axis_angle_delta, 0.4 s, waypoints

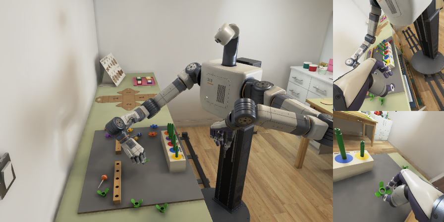R 559 -74 77, -28 2 -96, -8 100 5, 3, tips 15 31 124, 16 54 125, 6 44 68, -10 40 61, -21 40 55. L 389 268 276, 1 -2 -100, 25 97 -1, 23, tips 15 -28 125, 24 -66 125, 6 -66 125, -10 -40 66, -21 -39 59. Base. Camera 1101 789 806, -57 -71 -41, -78 62 1

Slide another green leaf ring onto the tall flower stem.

right position: -6.8 -0.8 7.7; rotation: 0.00 0.24 -0.97 2.0; gripper: 0.0; thumb: 0.1 0.6 -0.1; index: 0.0 -0.6 -0.2; middle: 0.0 0.0 0.0; ring: 0.0 0.1 0.0; little: 0.0 0.0 0.0
left position: 0.0 0.0 0.0; gripper: 2.3; thumb: 0.0 0.0 0.0; middle: 0.0 0.0 0.0; ring: 0.0 0.0 0.0; little: 0.0 0.0 0.0
